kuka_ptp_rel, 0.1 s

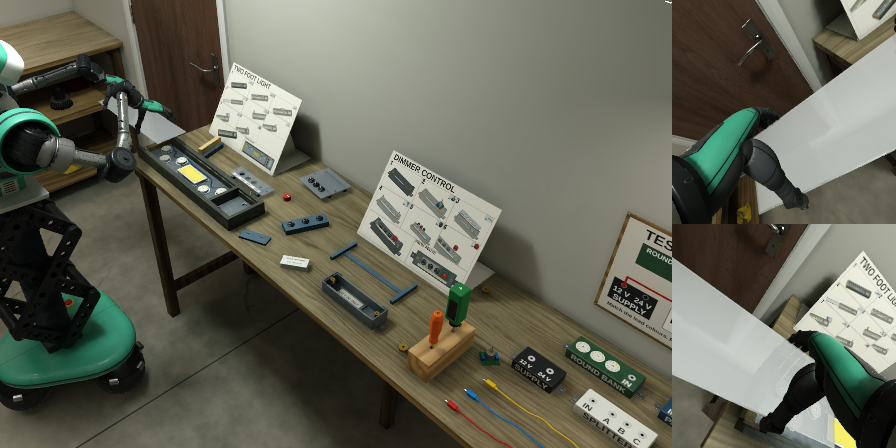R joints 56 9 -52 90 17 -93 51, 554 23 982, 0 0 -100, 100 0 0, 96, tips 15 -22 118, 21 115 119, 4 114 121, -13 115 117, -28 106 101. L joints 42 52 -33 106 44 -76 34, 552 273 983, 2 -1 -100, -100 -1 -2, 96, tips 15 22 118, 21 -114 120, 4 -114 121, -12 -114 118, -28 -105 102. Torso joints 302. Base. Camera -436 -2014 2232, 54 56 -62, 73 -69 2

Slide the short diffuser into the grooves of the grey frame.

R: PTP_REL {A1 -0.04, A2 0.08, A3 0.04, A4 0.10, A5 0.03, A6 0.00, A7 -0.01}
L: PTP_REL {A1 0.04, A2 -0.04, A3 -0.03, A4 0.06, A5 -0.06, A6 -0.08, A7 0.06}
SET_base({forward -1.4, left 13.0, turn_left 0.01})
